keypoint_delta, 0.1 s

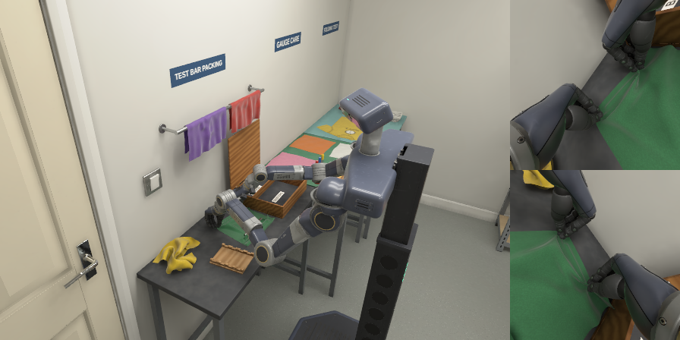R -79 1016 1442, 2 100 0, -100 2 9, 0, tips 16 43 126, 22 53 126, 6 50 127, -13 47 122, -28 49 110. L -159 1017 1328, 1 100 -1, 56 -1 -83, 0, tips 13 -45 124, 21 -48 125, 2 -49 125, -13 -47 121, -28 -49 109. Base. Camera 1831, 1 48 88, 100 -1 0

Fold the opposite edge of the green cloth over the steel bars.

R499497500502500499502500499t504543477i497473487m499487493r500501500l500501500 L500496499500501500500501500t507463478i497521490m503511494r500500500l500500500 B500500500
